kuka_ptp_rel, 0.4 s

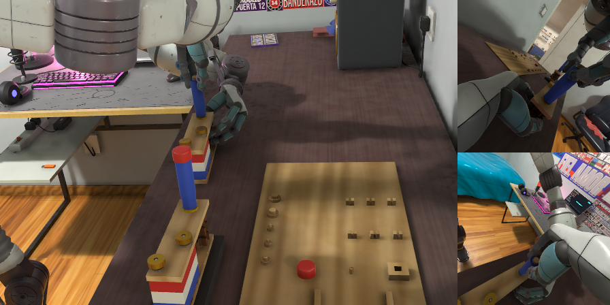R joints 89 15 -91 85 109 -63 -57, 573 193 181, -2 -2 -100, -50 86 -1, 18, tips 20 38 153, 35 76 155, 9 76 154. L joints 54 45 -67 65 142 -74 -34, 581 199 43, -69 -61 -38, -67 74 1, 37, tips 22 -28 153, 30 -85 154, 6 -87 154. Torso joints 548. Base. Camera 666 -1069 634, -2 89 -46, 100 -2 -10

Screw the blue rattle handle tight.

R: PTP_REL {A1 4.07, A2 4.34, A3 -6.55, A4 10.75, A5 -19.79, A6 15.91, A7 42.29}
R: GRIP(2.8)
L: PTP_REL {A1 0.01, A2 -0.05, A3 -0.01, A4 -0.10, A5 0.00, A6 -0.05, A7 -0.02}
L: GRIP(22.6)
L: SET_thumb({thumb_x -1.6, thumb_y -0.1, thumb_z 0.0})
L: SET_index({index_x -0.4, index_y 0.9, index_z 0.2})
L: SET_middle({middle_x -1.1, middle_y -0.7, middle_z 1.7})
